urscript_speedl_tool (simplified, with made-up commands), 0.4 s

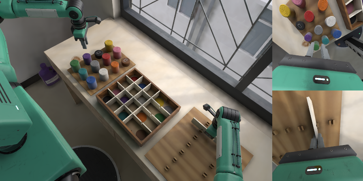R 390 890 308, 0 100 0, 73 0 68, 5. L -258 707 735, 0 100 -1, -4 -1 -100, 25. Base. Camera 935, 2 85 53, 100 -2 0

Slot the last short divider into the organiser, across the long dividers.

right: speedl(in_tool([0.036, -0.013, -0.157, 0.00, 0.00, 0.10]), a=5)
right: rq_move(255)
left: speedl(in_tool([0.000, 0.001, 0.000, 0.00, 0.00, 0.00]), a=5)
left: rq_move(198)
set_base([0.000, 0.000, 0.000])
